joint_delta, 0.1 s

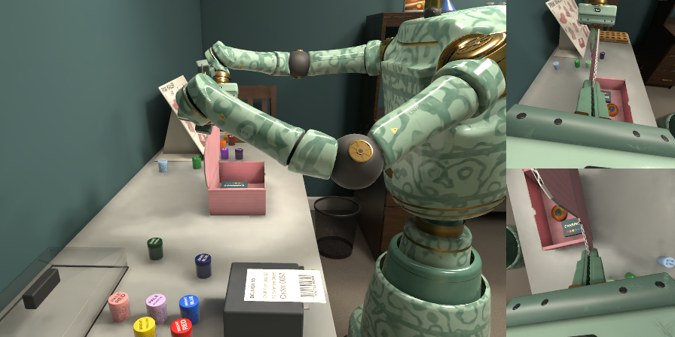R joints 93 28 -73 65 129 -101 -24, 627 -142 957, 1 41 -91, 100 0 1, 2. L joints 68 25 -33 72 131 -92 -43, 620 88 1020, 8 -92 -38, -98 -1 -19, 2. Torso joints 265. Base. Camera 493 957 1207, 3 -94 -33, -100 -3 -1

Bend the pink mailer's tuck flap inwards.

R501499500498501499501499 L425506555597420563365498 B500500500
